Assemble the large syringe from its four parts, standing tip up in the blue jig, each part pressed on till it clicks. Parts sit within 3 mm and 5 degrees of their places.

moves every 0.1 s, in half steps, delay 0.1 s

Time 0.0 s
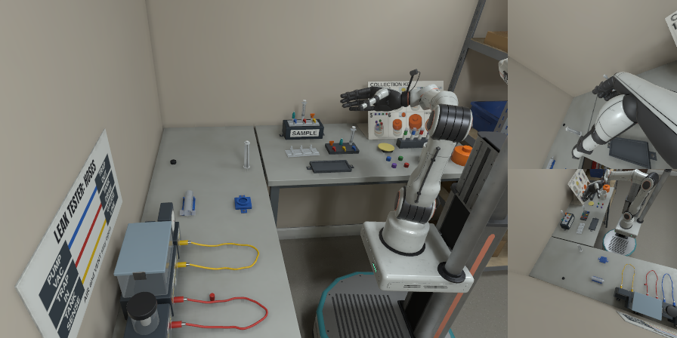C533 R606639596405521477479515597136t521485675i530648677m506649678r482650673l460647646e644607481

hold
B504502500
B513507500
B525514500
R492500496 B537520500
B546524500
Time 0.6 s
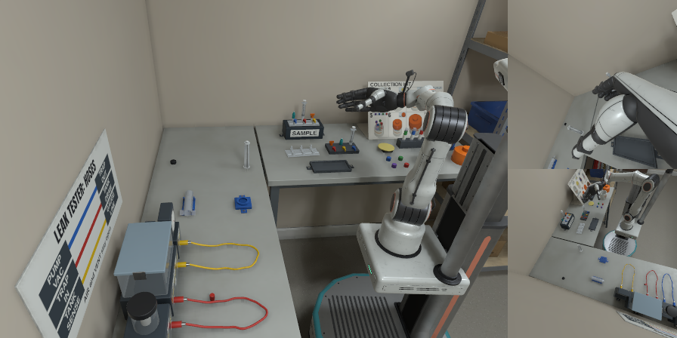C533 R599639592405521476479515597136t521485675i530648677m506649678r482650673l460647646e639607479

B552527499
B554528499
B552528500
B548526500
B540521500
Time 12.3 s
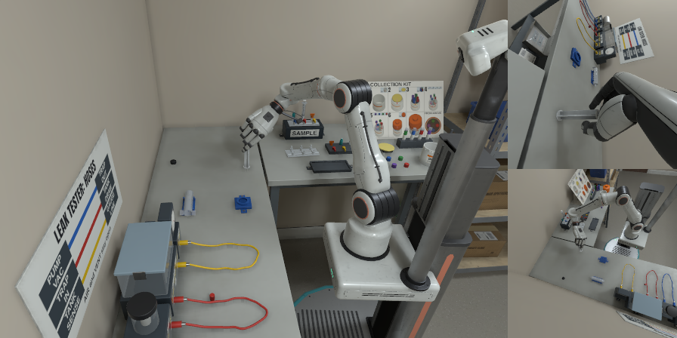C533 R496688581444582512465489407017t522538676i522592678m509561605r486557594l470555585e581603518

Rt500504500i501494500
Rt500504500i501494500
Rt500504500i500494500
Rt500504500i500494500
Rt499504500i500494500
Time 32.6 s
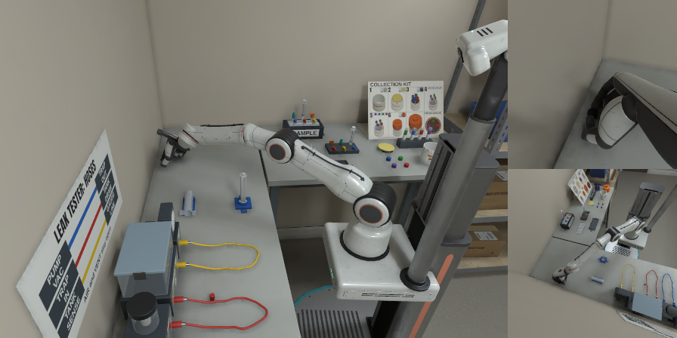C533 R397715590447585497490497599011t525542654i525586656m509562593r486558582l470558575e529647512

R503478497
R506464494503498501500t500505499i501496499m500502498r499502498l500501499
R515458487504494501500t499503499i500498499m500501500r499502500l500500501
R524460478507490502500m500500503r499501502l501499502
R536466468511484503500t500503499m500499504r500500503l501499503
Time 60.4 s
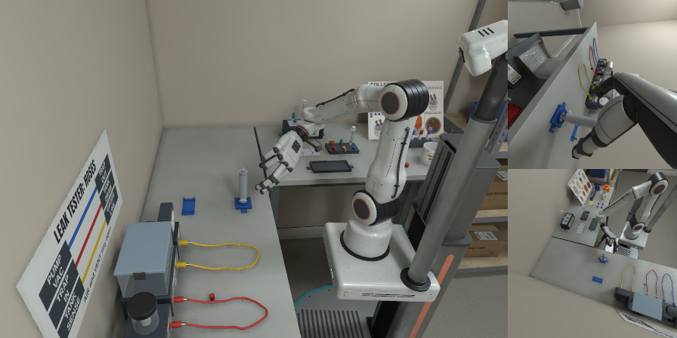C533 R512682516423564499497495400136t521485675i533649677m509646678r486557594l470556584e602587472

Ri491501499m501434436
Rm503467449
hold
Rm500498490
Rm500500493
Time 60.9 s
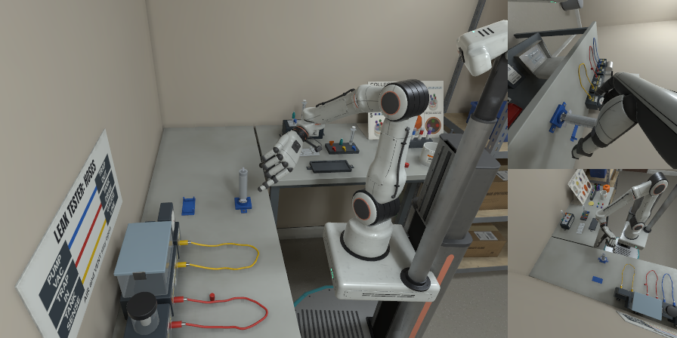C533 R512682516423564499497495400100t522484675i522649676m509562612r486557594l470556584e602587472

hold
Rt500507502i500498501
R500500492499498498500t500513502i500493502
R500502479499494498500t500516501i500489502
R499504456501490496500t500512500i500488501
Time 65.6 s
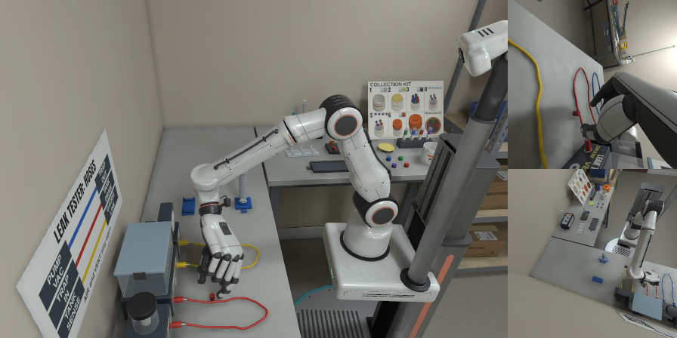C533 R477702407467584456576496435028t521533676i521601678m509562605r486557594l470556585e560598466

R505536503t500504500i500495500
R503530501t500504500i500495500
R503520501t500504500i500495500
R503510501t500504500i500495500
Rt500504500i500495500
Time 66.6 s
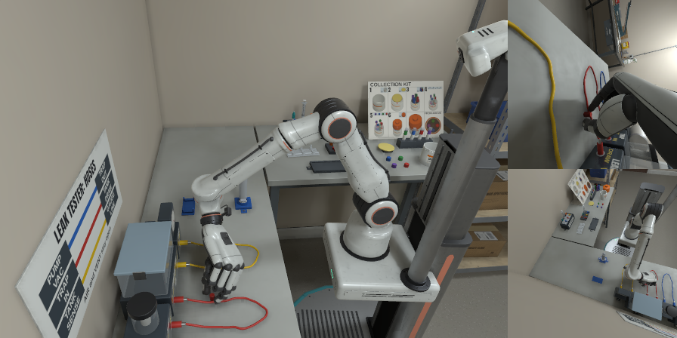C533 R477710408467584456576496435008t521545677i522585678m509562605r486557594l470556585e557600466

Rt500504500i501494500
Rt500504500i501494500
Rt500504500i501494500
Rt500504499i500495498l501500499
Rt501512496i502488495m500500496r500500497l501500497
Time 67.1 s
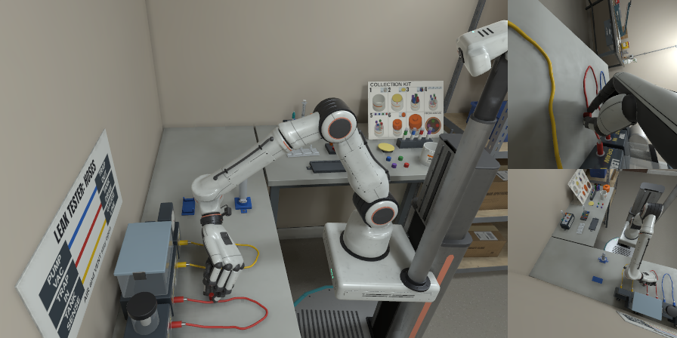C533 R477710408467584456576496435002t521548677i523579679m509562605r486557594l470556585e557600466

R503494501t502520493i503481492r500500496l501500496
R503488501t502521493i503480492m500500495r500500496l501500496
R502474506t502521493i503479492m500500495r500500496l501501496
R502462512500502500500r500500496l501501496
R505452530500506500500m500500496r500501496
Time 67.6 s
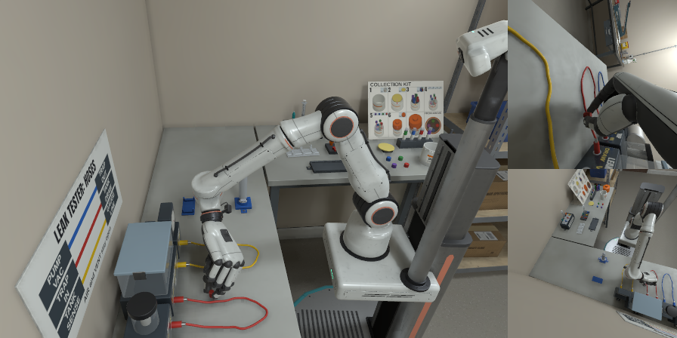C533 R477706408467584456576496435000t521550676i523579678m509563599r486557588l470557579e558599466

R509448548500512500500m500500496r500501496l500500497
R511448570499516498500m500500496r499501496l500500497
R512454586499520498500m500500496r499501496l500501497
R513456594501522497500m500500496r499501497l500501497
R515458596501522497500
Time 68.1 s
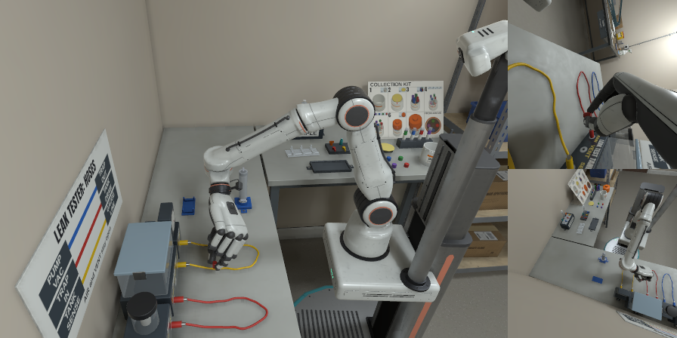C533 R479692428461584462564495423000t521550676i523578678m509563592r486558581l470558574e572592473

R515458596501522497500m500501497r500502498l500501498
R516458598501524497500
R518458597502526499500
R518458597502526499500r499502499
R520458597502526499500
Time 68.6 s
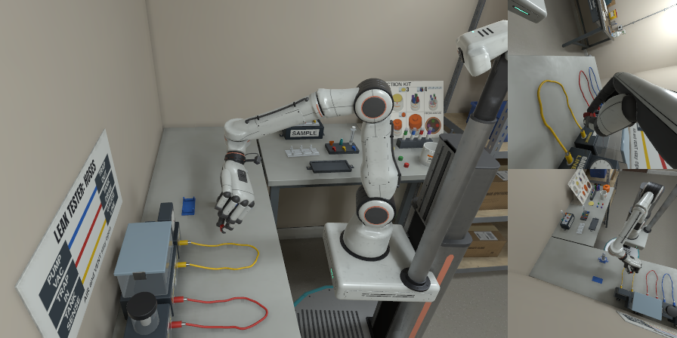C533 R483681455454584471545494411000t521550676i523578678m509564589r486560579l469559572e586589476

R517458595502526499500
R519458595504526499500
R519460595504526499500
R521460594503526501500
R522460596503526501500
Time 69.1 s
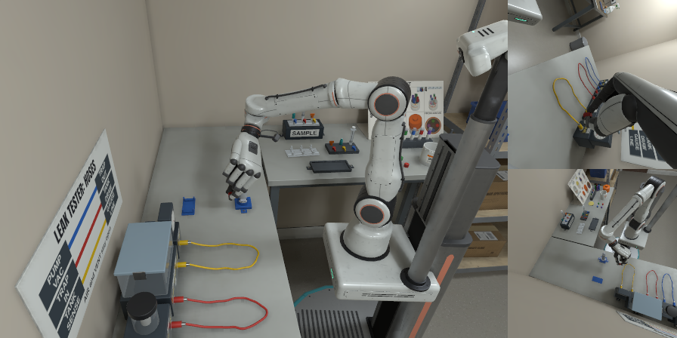C533 R487669481448584484523495403000t521550676i523578678m509564589r485561579l469559572e596587475

R521460594504526501500
R521462594504528501500
R522470592503526501500
R522480590502526499500
R516494572502522499500
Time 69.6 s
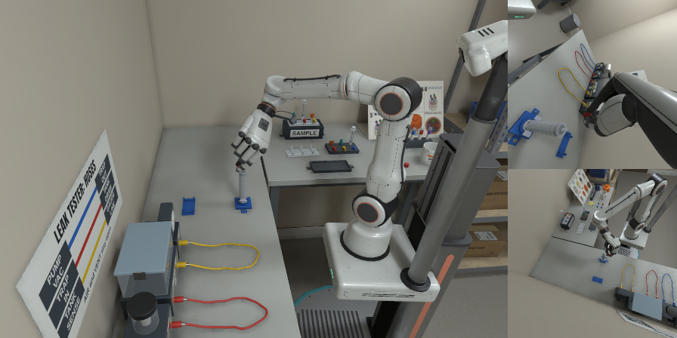C533 R492661504445583496501496400000t521550676i523578678m509564589r485561579l469559572e600587474

R512506553502516499500
R508512531
R504514513502504499500
R501512504
hold
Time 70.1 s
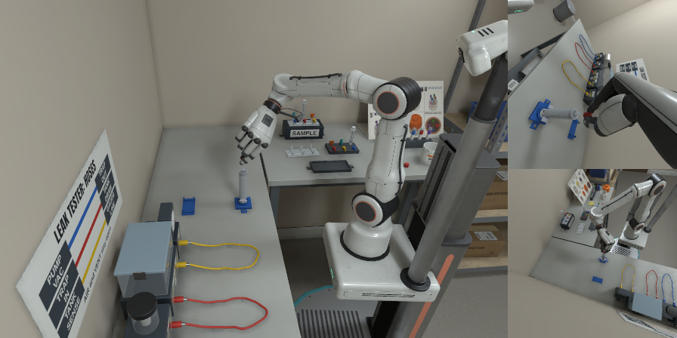C533 R494663515445584501491496400000t521550676i523578678m509564589r485561579l469559572e599587475

hold
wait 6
Rt504521493i504480492
hold
R501502497
hold
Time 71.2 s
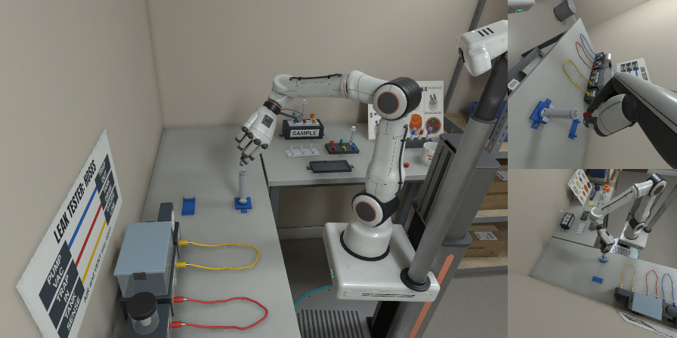C533 R494664515445584502491496400000t522550676i524579678m509564589r485561579l469559572e599587475

hold
R500498500
hold
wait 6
R502502499498500501500
R501504497496500501500
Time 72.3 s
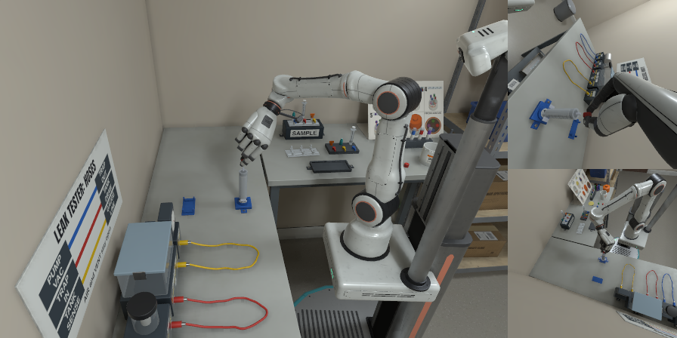C533 R494664514445584501491496400000t522550676i524579678m509564589r485561579l469559572e599587475

R502504499496500501500
R502506499496500501500
R502508499
R502512499
R502514499
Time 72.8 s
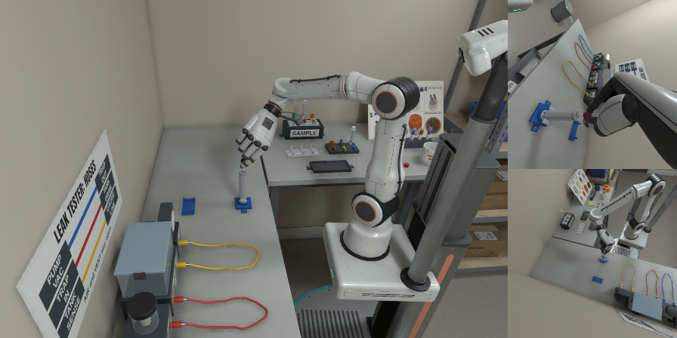C533 R495666514444583499491493401000t522550676i524579678m509564589r485561579l469559572e598587476

R502520499
R500522500
R500520500
R502518499t505520493i502480492
R502518499
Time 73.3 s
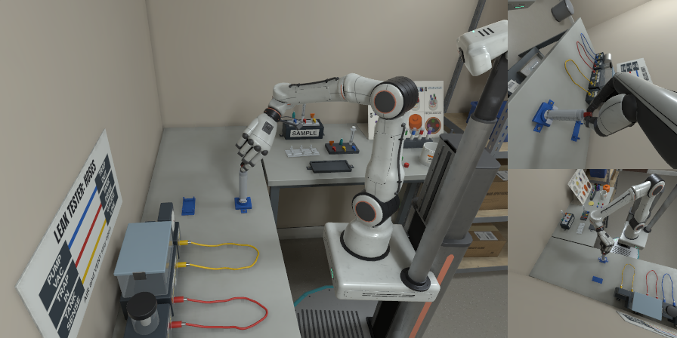C533 R495670514444583499491493401000t520550676i524579678m509564589r485561579l469559572e598587477

hold
R500516500t503519494i504479492
hold
hold
hold
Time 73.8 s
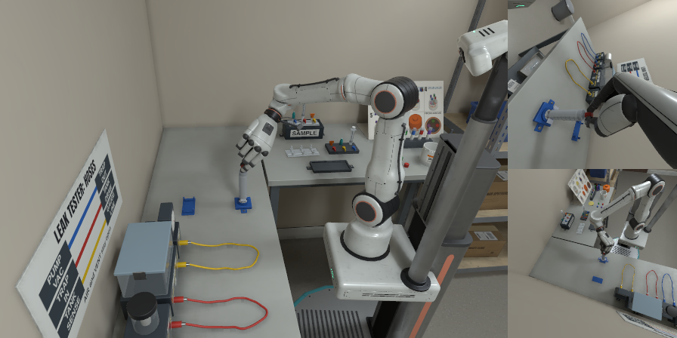C533 R495671514444583500491493401000t518551675i524579678m509564589r485561579l469559572e598587477

R499506498
R500498500
R500496500
R500494500
hold
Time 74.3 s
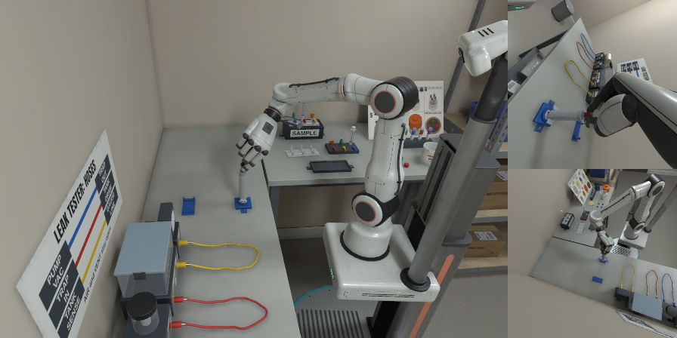C533 R495670514445583499491493401000t520550676i524579678m509564589r485561579l469559572e598587477

hold
Rt502515495i502484494
Rt501505499i501495499
Rt500499500i500501500
Rt500499500i500501500
Rt500498500i500501500
Rt500498500i500502500
Rt500495500i499507499m500499502r500499502l500499502
Rt500489500m500501505
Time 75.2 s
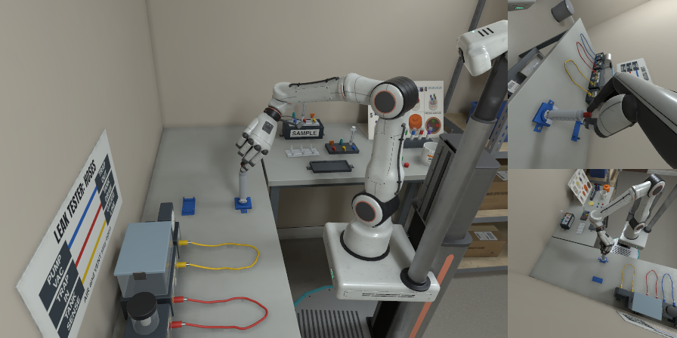C533 R495669514444583499491493401005t520546676i524582679m509564589r485561579l469559572e598587477

Rt501485500i498512500m500498509r500497508l500499506
Rt501483500i498516500m500499505r500498505l502496506
Rt501482500i499521500m500499509r501496506l502498508
Rt500482500m500500508r501497505l501499506
R502498499t500483500i499520500
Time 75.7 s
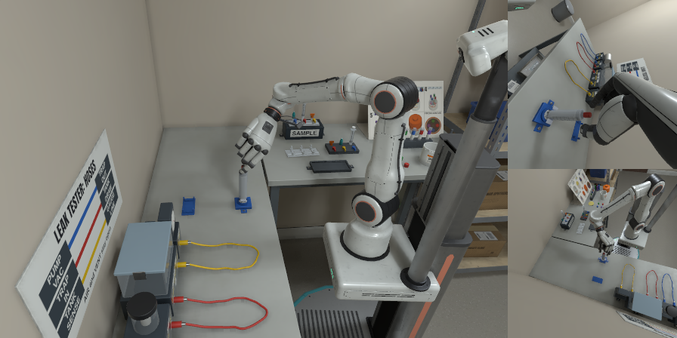C533 R495670514444583499491493401040t521523676i522606678m509562601r486556588l470555581e598587477

R504490499t500485500i499520500r500500503l500500502
R508480500t500482500i499520500
R517466501t500482500i500516500r499501502
R523454501t501487500i501512500
R531440499t501491500i501511499r500501502
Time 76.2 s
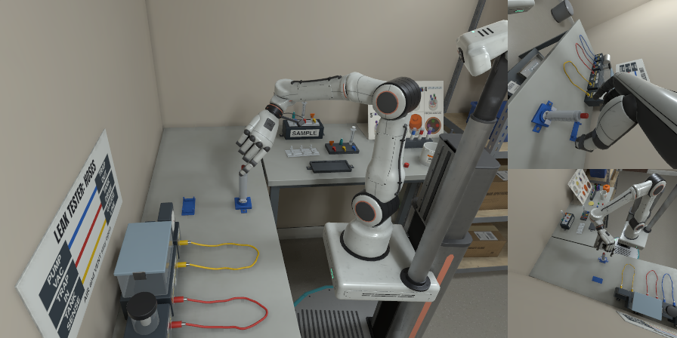C533 R497664514444583499491493401084t521494677i521636678m509562605r486556592l469555584e601587474

R537434499t500492499r500501501
R544432501i500507498
R544436501
R537448499497500499500
R527464500
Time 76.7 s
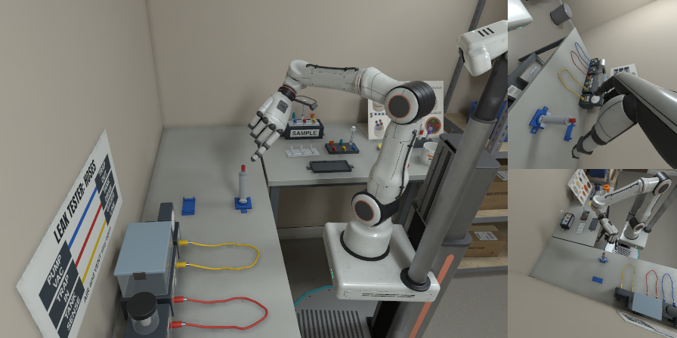C533 R508647514444583500491494401099t521485675i522648676m509562605r486557594l469555584e606587467

R515482500
R506494500
hold
hold
hold
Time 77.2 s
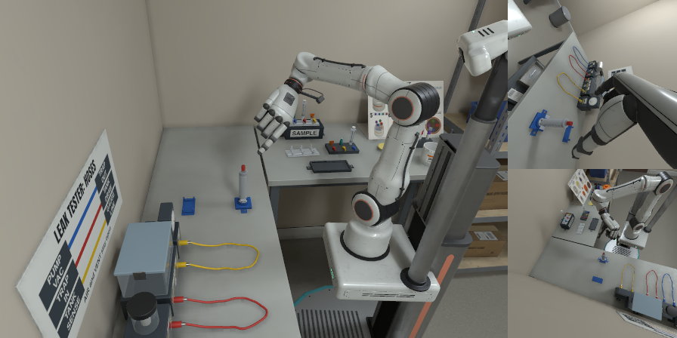C533 R511643515444583499491493401099t521485675i522648676m509562605r486557594l469555584e607587466

hold
hold
hold
hold
hold
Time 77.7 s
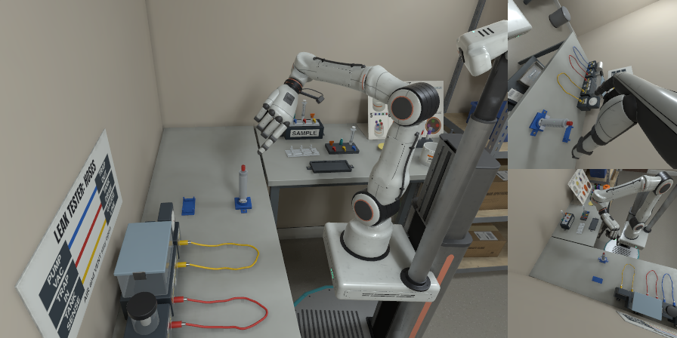C533 R511643515445583499491493401099t521485675i522648676m509562605r486557594l469555584e607587466

hold
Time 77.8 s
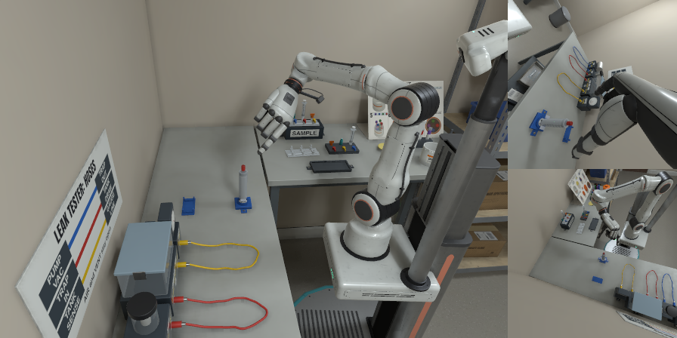C533 R511643515445583499491493401099t521485675i522648676m509562605r486557594l469555584e607587466

hold
hold
hold
hold
hold
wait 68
done
